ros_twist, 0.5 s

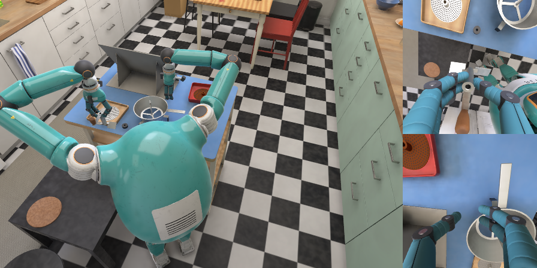R 428 -247 129, 2 0 -100, -81 58 -1, 31, tips 0 -25 145, 12 24 146, -12 24 147. L 338 121 219, 0 0 -100, -58 -82 0, 8, tips 0 13 144, 12 -10 145, -12 -13 146. Base. Camera -565 132 1031, 56 -33 -76, -47 -88 3

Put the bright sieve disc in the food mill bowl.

right_twist: {linear: {x: 0.082, y: 0.193, z: 0.063}, angular: {x: 0.01, y: 0.01, z: 0.00}}
right_gripper: {position: 0.032}
right_thumb: {thumb_x: 0.000, thumb_y: 0.000, thumb_z: 0.000}
right_index: {index_x: 0.000, index_y: 0.000, index_z: 0.000}
right_middle: {middle_x: 0.000, middle_y: 0.000, middle_z: 0.000}
left_twist: {linear: {x: 0.000, y: 0.000, z: 0.000}, angular: {x: -0.01, y: 0.01, z: 0.00}}
left_gripper: {position: 0.000}
left_thumb: {thumb_x: 0.000, thumb_y: 0.000, thumb_z: 0.000}
left_index: {index_x: 0.000, index_y: 0.000, index_z: 0.000}
left_middle: {middle_x: 0.000, middle_y: 0.000, middle_z: 0.000}
cmd_vel: {linear: {x: 0.000, y: 0.000}, angular: {z: 0.000}}
